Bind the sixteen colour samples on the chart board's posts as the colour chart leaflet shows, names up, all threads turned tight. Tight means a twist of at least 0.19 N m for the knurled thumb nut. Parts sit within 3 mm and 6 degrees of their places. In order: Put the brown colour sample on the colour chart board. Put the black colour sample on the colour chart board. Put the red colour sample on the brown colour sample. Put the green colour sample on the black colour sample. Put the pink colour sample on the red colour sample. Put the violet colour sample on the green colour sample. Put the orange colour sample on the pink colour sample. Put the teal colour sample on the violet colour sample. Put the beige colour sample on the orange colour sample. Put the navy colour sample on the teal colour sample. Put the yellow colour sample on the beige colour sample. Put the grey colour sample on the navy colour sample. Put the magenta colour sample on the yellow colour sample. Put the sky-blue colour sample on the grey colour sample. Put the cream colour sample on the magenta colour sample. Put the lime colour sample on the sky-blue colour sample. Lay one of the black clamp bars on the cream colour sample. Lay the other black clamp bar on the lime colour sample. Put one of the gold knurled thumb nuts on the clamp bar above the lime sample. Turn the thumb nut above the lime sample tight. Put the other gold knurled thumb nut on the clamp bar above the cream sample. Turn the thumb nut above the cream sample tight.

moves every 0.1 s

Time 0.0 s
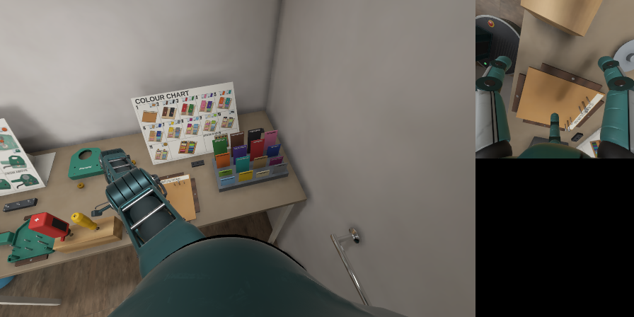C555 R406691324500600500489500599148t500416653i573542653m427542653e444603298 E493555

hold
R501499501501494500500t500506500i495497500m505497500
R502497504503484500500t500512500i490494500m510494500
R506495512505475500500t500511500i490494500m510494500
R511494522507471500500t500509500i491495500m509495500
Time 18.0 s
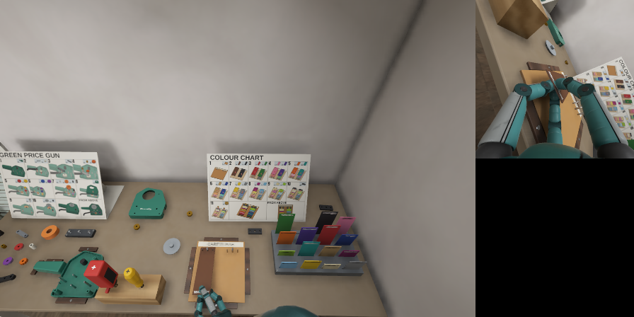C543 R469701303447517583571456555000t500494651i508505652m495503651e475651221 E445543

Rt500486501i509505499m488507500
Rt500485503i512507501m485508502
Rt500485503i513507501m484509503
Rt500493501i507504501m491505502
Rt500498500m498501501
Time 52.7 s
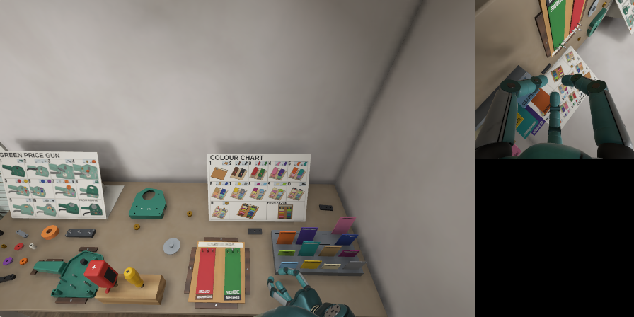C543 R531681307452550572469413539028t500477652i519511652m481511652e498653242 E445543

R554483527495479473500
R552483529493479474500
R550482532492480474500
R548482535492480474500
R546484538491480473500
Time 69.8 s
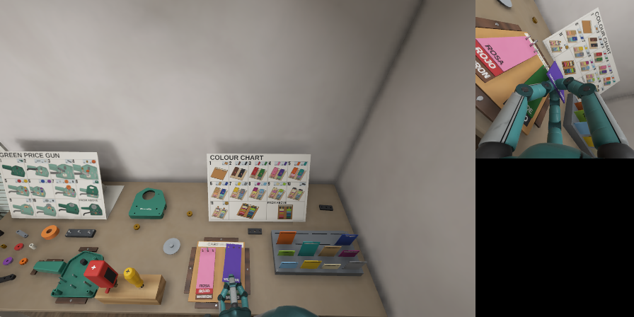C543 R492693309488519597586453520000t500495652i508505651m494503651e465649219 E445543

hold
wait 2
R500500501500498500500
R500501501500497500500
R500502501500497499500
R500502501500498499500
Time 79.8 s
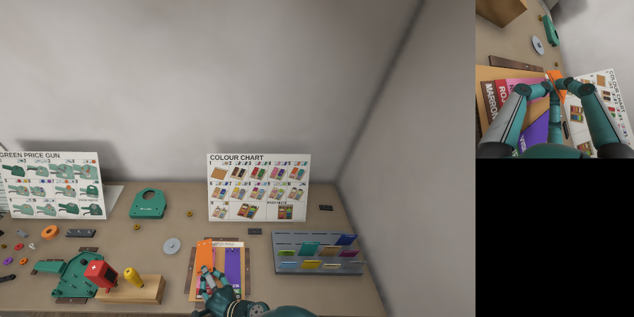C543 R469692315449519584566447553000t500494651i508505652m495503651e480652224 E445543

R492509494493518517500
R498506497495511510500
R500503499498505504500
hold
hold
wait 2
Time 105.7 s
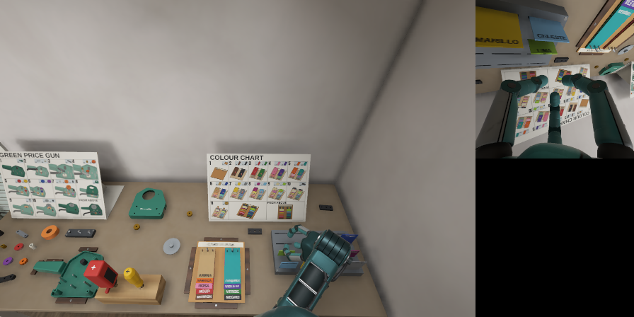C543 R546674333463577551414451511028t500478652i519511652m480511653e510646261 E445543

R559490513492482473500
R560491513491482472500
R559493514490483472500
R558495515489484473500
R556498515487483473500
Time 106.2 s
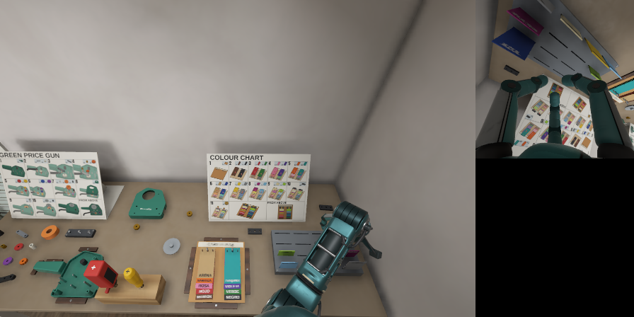C543 R579671339493596527401497485028t500478652i519511652m480511653e523635274 E445543

R552502515485482472500
R540506514485483475500
R523510510487486480500
R509510506490490486500
R502508503494494491500
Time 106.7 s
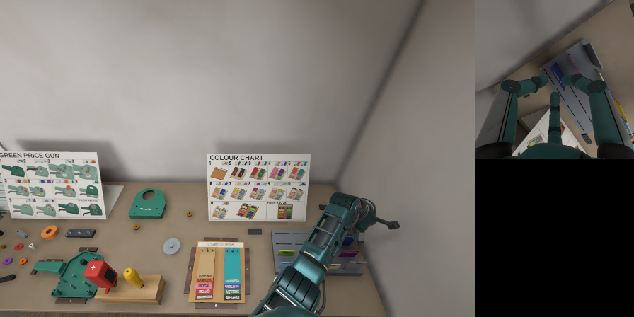C543 R598674343526596505414525456028t500478652i519511652m480511653e525628282 E445543

R500505501497497496500
hold
hold
hold
hold
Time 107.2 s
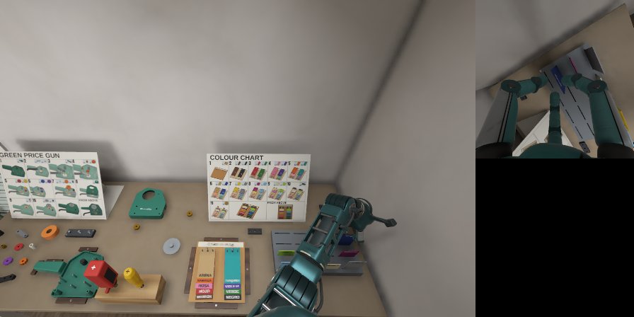C543 R598675343529596503416527453028t500478652i519511652m480511653e525629282 E445543

hold
R499507501500499499500t500505500i496498500m505497500
R499514501
R499519501499500500500t500505500i496498500m505497499
R499518501499500500500t500505500i496498500m505497499
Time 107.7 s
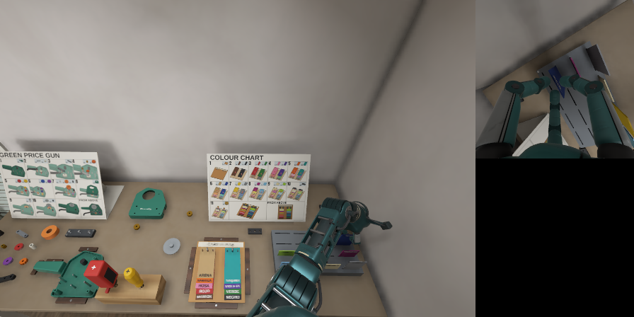C543 R598681344530595502417527452018t500483652i516509652m485509653e525629282 E445543

R500513501t500505500i496498500m505497500
R500508501t500505500i496498500
R500504500t500505500i496498500m504498500
Rt500505500i496498500m505497500
Rt500505500i496497500m505497500
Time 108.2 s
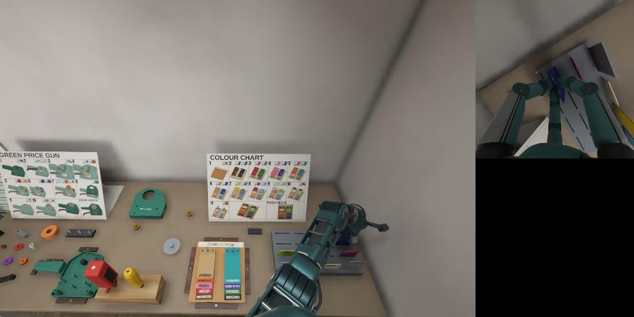C543 R598684344530595502417527452005t500491653i511506653m491505653e525628283 E445543

Rt500505500i495497500m505497500
Rt500506497i492495495m508496495
R500498500t500518488i477487482m523487482
R500490500t500528478i465480466m534480465
R500480500501501501500t500530475i463479462m536479461
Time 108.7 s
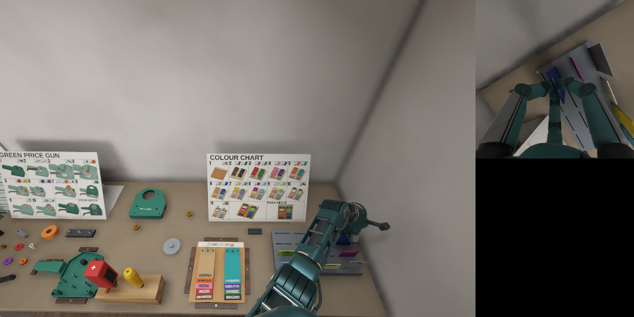C543 R598681344530595502417527452000t500494651i508505651m495503651e525628283 E445543

R498473499504506507500t500530477i463479464
R494472497508513514500m536479463
R481478493511521523500i464479465
R465487488512526531500
R453494486511527535500
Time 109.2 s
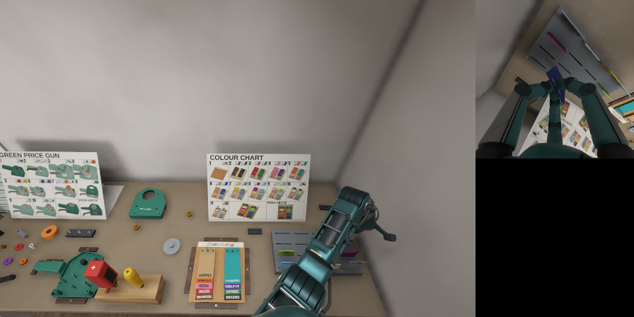C543 R586671341495599516401497485000t500494651i508505651m495503651e528627282 E445543

R445500484509526536500
R442503483507525536500
R441506483507525535500
R441509483506524535500
R441513483506523535500
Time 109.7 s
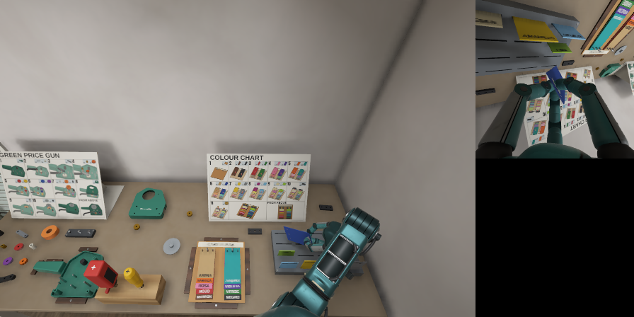C543 R554673333451576542424439523000t500494651i508505651m495503651e524636271 E445543

R441515483506522535500
R440517483505523535500
R440517484502523535500
R441518484499523536500
R441520484495524537500
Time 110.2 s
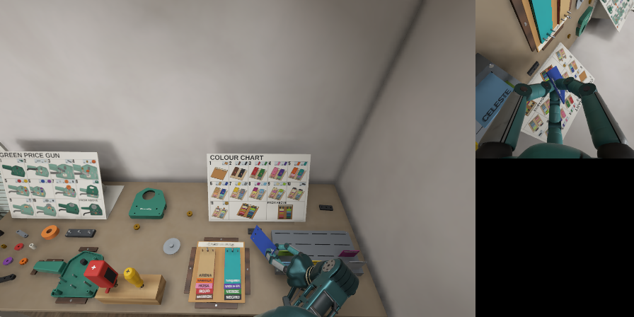C543 R522680326439537570489409539000t500494651i508505651m495503651e507649252 E445543

R441522484492524538500
R443522484490524538500
R447522484488524537500
R456520487487524535500
R467518490488524532500
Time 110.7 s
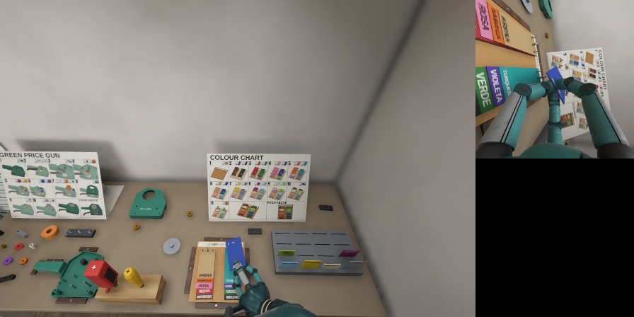C543 R496690319458518589564436543000t500494651i508505651m495503651e485653234 E445543

R480514493490520524500
R490511496493515516500
R497506499496509509500
R500503500498504504500
hold
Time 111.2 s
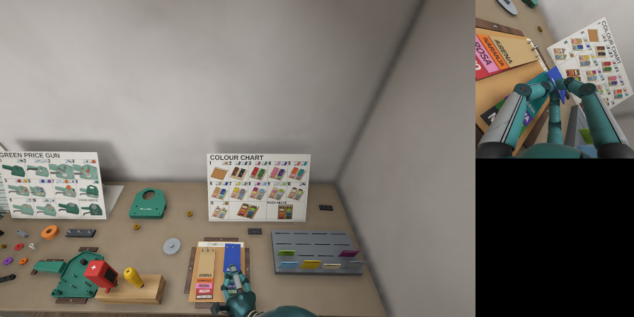C543 R492694318473520594584456533000t500494651i508505651m495503651e478652227 E445543

hold
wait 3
R500503500
R499505501501499500500
R499506501
R500505500
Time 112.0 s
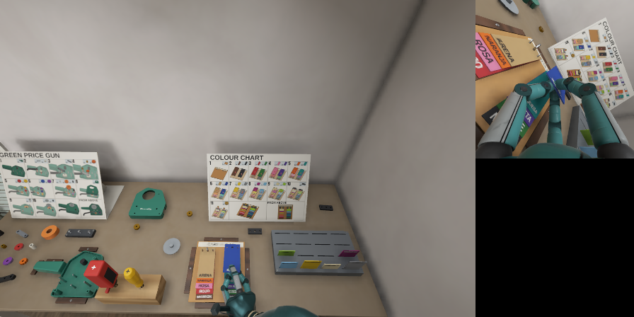C543 R492696318472519594583456534000t500494651i508505651m495503651e478653228 E445543

R500506500
R500506500
R499505501
R500504502
R500504501498499498500
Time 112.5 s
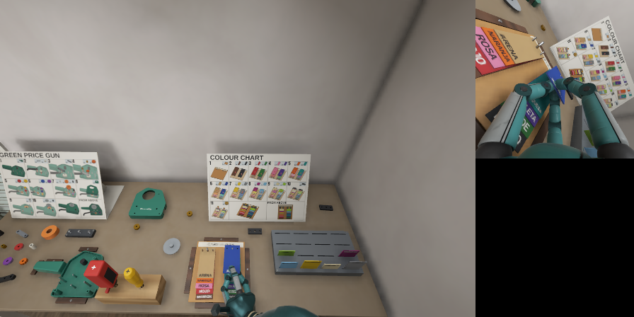C543 R492699318472518594583456534000t500494651i508505651m495503651e480653229 E445543

R500505501496499497500
R500506501496499497500
R500505500496500497500
R500503500497500498500
R500501500
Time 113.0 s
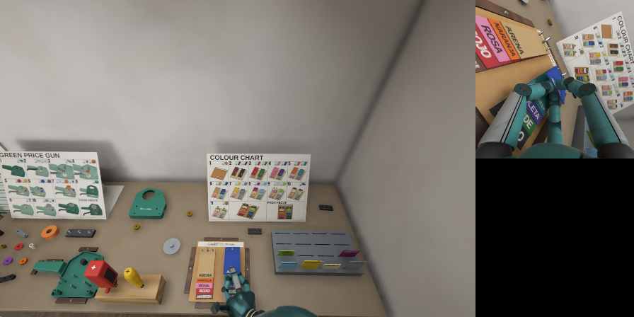C543 R492702318472526592580454537000t500494651i508505651m495503651e480653228 E445543

hold
hold
Rt500516490i479488485m521488484
Rt500500501i499500500m501500500
Rt500499500i501500500m499500500
Rt500499500i501500500m499501500
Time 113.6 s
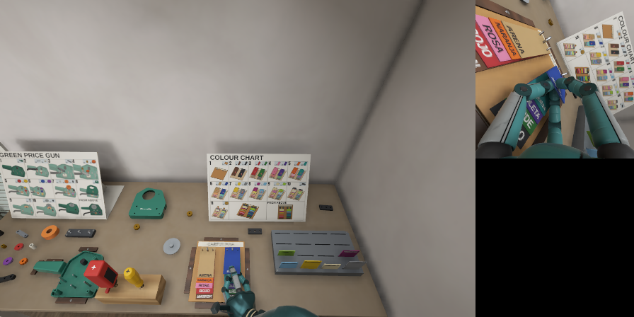C543 R492702318472526592580454538001t500493652i510506652m493504652e480653229 E445543

Rt500499499i500500499m499501499
Rt500498499i501501499m499501499
Rt500491500i507504499m492505500
Rt500486501i512507500m488507501
Ri509505501
Rt500494501i504502501m494503501
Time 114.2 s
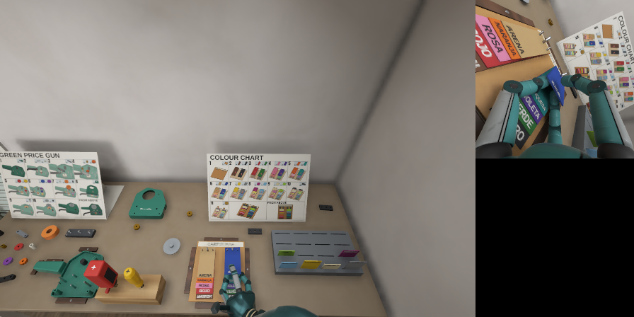C543 R492702318472526592580454538026t500479652i520511652m483510652e480653229 E445543

hold
hold
R499500498
R497499493
R497498487
